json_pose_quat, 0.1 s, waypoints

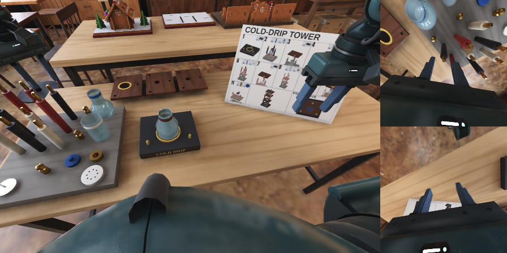R 327 -360 923, -1 0 -100, 20 98 0, 58. L 592 342 915, 0 1 -100, -65 76 0, 42. Base. Head -11 49. Camera 105 -15 1175, 64 -12 -76, -19 -98 0
{"right": {"position": [0.327, -0.360, 0.923], "rotation": [0.004, -0.098, -0.995, 0.002], "gripper": 0.058}, "left": {"position": [0.592, 0.342, 0.915], "rotation": [0.002, -0.349, 0.937, 0.003], "gripper": 0.042}, "base": [0.000, 0.000, 0.000], "head": [-0.190, 0.858]}

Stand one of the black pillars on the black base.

{"right": {"position": [0.327, -0.359, 0.922], "rotation": [0.004, -0.098, -0.995, 0.004]}, "left": {"position": [0.591, 0.343, 0.863], "rotation": [0.003, -0.346, 0.938, 0.002]}, "head": [-0.187, 0.855]}
